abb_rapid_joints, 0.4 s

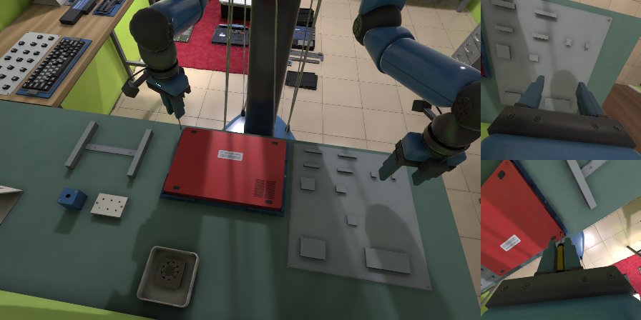R joints 1 -11 119 0 -108 -156, 361 -219 122, 0 0 -100, -41 -91 0, 18. L joints 17 9 98 0 -108 -17, 473 337 136, 0 1 -100, 0 100 1, 63. Torso joints 788. Base. Camera 789 14 633, -51 -7 -86, -16 99 2
T_ROB_R: MoveAbsJ [0.7,-11.1,118.7,0.0,-107.5,-156.4], vmax, fine, tool0;
T_ROB_R: g_MoveTo 17.6;
T_ROB_L: MoveAbsJ [17.0,9.5,98.5,-0.2,-107.7,-17.2], vmax, fine, tool0;
T_ROB_L: g_MoveTo 62.9;
Set_torso [788.2];
Set_base [0.0,0.0,0.0];

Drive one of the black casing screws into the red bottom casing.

T_ROB_R: MoveAbsJ [-1.3,-13.9,120.4,0.4,-106.6,-167.4], vmax, fine, tool0;
T_ROB_R: g_MoveTo 0.5;
T_ROB_L: MoveAbsJ [17.0,9.5,98.4,-0.2,-107.6,-17.2], vmax, fine, tool0;
Set_base [0.1,0.0,0.0];
